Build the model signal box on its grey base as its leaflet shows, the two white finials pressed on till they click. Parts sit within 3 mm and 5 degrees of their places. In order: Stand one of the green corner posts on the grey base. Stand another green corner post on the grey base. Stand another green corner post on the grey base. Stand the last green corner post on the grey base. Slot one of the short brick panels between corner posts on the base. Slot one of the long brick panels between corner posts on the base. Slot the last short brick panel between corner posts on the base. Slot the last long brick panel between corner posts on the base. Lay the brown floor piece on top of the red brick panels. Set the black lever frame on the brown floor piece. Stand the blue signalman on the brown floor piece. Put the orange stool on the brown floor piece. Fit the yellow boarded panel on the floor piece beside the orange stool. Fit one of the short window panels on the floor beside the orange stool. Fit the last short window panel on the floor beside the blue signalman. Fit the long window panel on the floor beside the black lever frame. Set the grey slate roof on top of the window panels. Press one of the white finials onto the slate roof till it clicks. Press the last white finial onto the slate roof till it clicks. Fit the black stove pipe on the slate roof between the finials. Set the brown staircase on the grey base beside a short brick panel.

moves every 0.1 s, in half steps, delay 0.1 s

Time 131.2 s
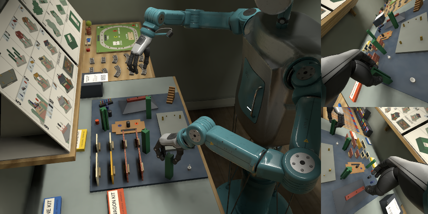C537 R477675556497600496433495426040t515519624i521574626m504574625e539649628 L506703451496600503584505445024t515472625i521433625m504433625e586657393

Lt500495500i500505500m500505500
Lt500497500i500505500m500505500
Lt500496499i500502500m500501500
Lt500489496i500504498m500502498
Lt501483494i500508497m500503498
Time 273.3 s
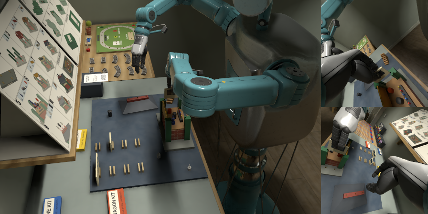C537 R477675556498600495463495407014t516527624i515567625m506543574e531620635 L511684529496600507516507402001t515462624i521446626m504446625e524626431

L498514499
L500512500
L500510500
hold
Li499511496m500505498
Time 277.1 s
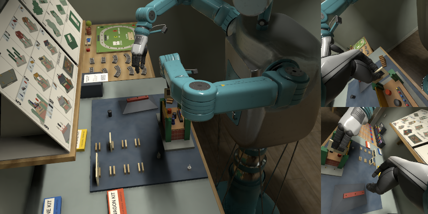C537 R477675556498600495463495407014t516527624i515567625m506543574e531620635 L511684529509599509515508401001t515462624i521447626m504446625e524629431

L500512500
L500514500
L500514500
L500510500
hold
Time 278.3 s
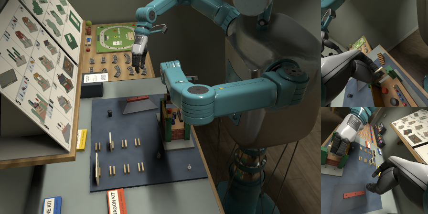C537 R477675556498600495463495407014t516527624i515567625m506543574e531620635 L511694529508599509516508402001t515462624i521447626m504446625e523634432

L500522500
hold
hold
hold
hold
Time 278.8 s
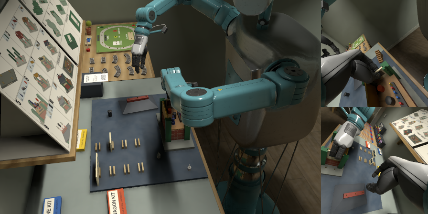C537 R477675556498600495463495407014t516527624i515567625m506543574e531620635 L511698529507599509516508402000t515462624i521447626m504446625e523635432

Rt499499501i500502501m500500501
Rt499491502i501511502m500501510
Rt499477502i503525502m498514535
Rt500468500i502531499m497537548
Rt500470497i505527496m498558539
Rm500545518
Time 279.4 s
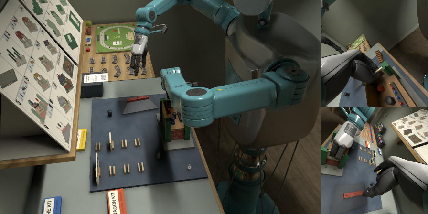C537 R477675556498600495463495407063t515501626i517595627m504564616e531620635 L511698529507599509516508402000t515462624i521447626m504446625e523635432

Rm501531503
hold
hold
Rm500503500
hold
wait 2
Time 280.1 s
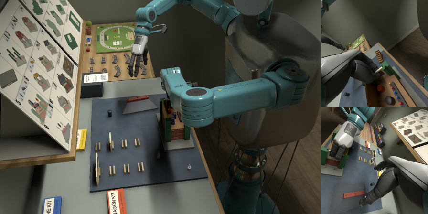C537 R477675556498600495463495407096t515488623i520601626m504607626e531620635 L511697529507599509516508402001t515463624i521447626m504446625e523635432

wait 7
L500500500t500493497i500505498m500503498
Lt500499500i500501500m500501500
Lt500501500i500499500m500499500
L500496500t500501500i500498500m500498500
L500480500t500502500i500498500m500497500
R499500497t500508502i501500500m500497500 L500460500t500502500i500497500m500497500
R493494483500506500500t500513502i501494500m500491500 L498444495t500506500i500493500m500493500
R485492465500516500500t500516501i501491500m500488500 L496438482500496500500t501501500i500497500m500498500
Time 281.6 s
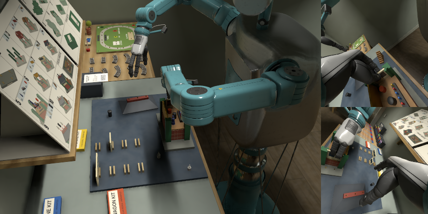C537 R476675555498600495463495407096t515491624i521600626m504605626e530619634 L511692529507599509516508402008t514465624i521443626m504442626e524631431

R476502442500526500500t500512500m500489500 L489448449499490502500t501506500i500493500m500494500
R471516426500532500500t500509500i500492499m500489500 L483464416499486502500t500501500i500498500m500498500e537474427
R467524417499536502500t500511500i500490500m500488500e449460426 L479476398499482502500t500505500i500494500m500494500e548478417
R467528417499538502500t500514500i500489500m500488500e448474423 L477482393498480504500
R469530418499538502500i500489500m500488500e447494420 L476486390496480503500
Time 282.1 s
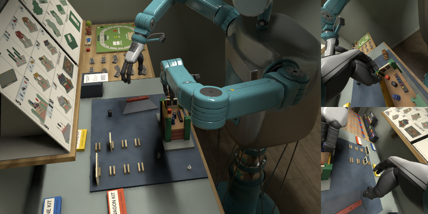C537 R469678538497600496440495420060t515511625i521586626m504586626e518611618 L506681511504600509527508404020t515471624i521436626m504435626e534625413

R467536417499538502500t500509500i500489500m500488500e446516417 L476492390496480503500
R464538418499538502500t500509500i500488500m500488500e450520410 L476494390497480501500t500501500
R465540416499538502500t500509500i500487500m500487500e455526406 L476496390497480501500
R467542417499538502500t501501499i500497499m500498499 L478500391496480503500
R467544417499538502500t501506499i500494499m500497499e468536393 L476502390496480503500
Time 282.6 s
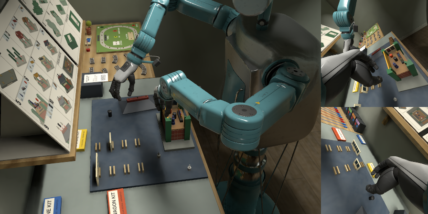C537 R460688516495600497417495445027t515526625i521568626m504568626e506617594 L500679482500600507544507411025t515473624i521433626m504433626e552626396

R466546419499538502500t500503500i500498500m500497500e477536389 L476506390496480503500
R466550419499538502500t500503500i500496500m500497500e486544384 L476508392496480503500
R465554420499536502500t500506498i500495499m500496499e496552383 L478518400496480503500
R469558425499534502500t500501500i500499500m500499500 L482526414497484501500
R479554446501526503500t500504499i500497499m500498499 L490534447497490501500
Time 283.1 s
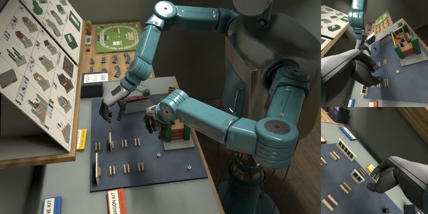C537 R452699497494600498404494472020t515529624i521564625m504565625e502626569 L495681456497600505558506419025t515473624i521433626m504433626e564629388

R486544470501516503500t500497501i500502501m500500501 L495536479
R493526492t500498501 L499524497
R498512499 L499510502
hold
L500500500
